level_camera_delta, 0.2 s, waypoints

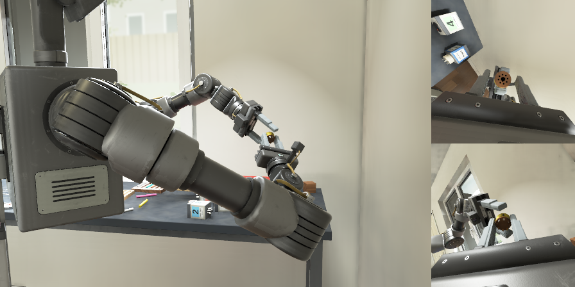R 164 128 1103, -6 -52 85, 95 25 21, 31. L 163 123 1114, 65 56 -52, 32 -82 -47, 55. Camera 390, 0 13 99, 100 2 0

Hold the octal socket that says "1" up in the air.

R500500499500501500469 L492491515500500500500
